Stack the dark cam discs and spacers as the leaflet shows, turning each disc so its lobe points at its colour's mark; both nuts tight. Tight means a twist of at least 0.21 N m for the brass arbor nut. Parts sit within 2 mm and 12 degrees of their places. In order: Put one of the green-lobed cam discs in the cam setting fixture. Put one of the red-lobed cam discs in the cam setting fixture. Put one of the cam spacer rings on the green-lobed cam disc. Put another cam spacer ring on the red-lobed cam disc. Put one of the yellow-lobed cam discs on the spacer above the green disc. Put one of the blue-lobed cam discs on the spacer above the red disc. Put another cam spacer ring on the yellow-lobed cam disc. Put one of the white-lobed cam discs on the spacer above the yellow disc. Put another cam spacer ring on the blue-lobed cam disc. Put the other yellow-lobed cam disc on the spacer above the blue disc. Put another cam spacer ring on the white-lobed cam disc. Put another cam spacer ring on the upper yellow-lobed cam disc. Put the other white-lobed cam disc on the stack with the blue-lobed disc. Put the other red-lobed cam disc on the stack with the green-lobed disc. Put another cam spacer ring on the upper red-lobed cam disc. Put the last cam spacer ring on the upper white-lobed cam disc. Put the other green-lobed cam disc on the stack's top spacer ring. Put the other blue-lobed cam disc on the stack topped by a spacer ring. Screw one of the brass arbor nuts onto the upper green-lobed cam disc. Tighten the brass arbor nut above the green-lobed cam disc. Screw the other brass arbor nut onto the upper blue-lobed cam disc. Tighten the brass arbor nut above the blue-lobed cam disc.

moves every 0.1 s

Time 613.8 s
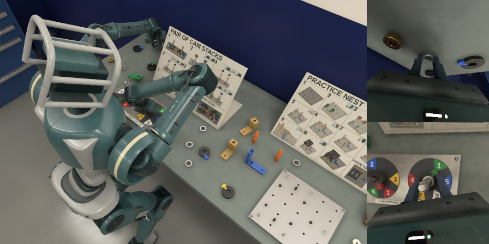C554 R466747452522589540588499453042e515660411 L462757572497590544400500494027e407688502

R500488500 L500489500
R500475500499500501525 L499476499
R503460502499503501500 L498461496
R507452502498507501500 L496452490
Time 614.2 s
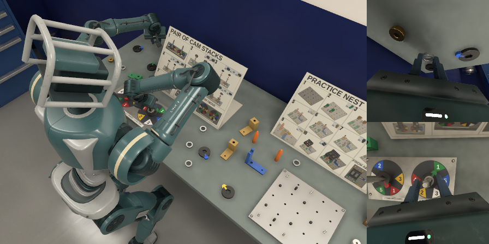C554 R466738452522590538588499452042e517655406 L461748571497590544400500494027e404683503

R513456500498510501500e505476478 L493449479e474465502
R519466495497512501500 L490452469
R528478486497515502500 L487459458500499500500
R536488477497519503500 L485467451499497500500
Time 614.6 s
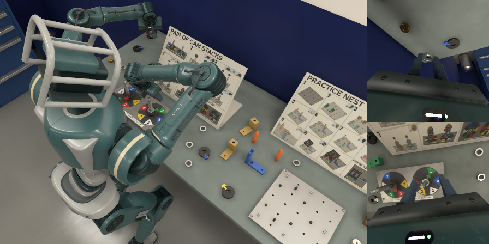C554 R474722450525592531578500438059e521648396 L458728559498589545400501494027e392670503

R543497467496525504500 L484475446499493501500e473478496
R546504459495531505500 L483480444499488501500e481481495
R546509454495536507500 L482485441499483501500e487484495
R544512453495538508500 L482489440499480500500e493486495
